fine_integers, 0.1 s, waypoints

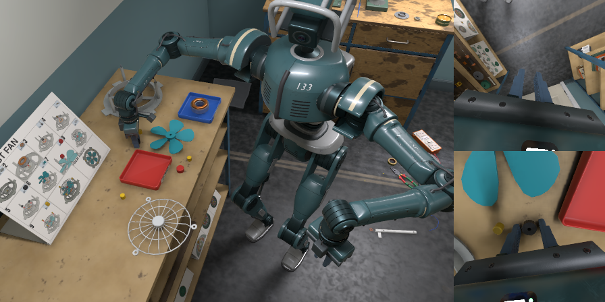R 427 -463 14, 1 0 -100, 65 76 1, 36. L 429 366 149, 0 0 -100, 20 98 0, 20. Base. Camera 903 475 1065, -48 -45 -75, -67 74 -2
42652,-46334,1434,10785,29435,63,3629,42886,36580,14897,-3153,-31233,34,2000,0,0,0

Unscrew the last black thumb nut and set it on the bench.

42466,-46622,3588,10850,29432,88,3629,42898,36622,14910,-3155,-31235,34,2000,3,-6,-4
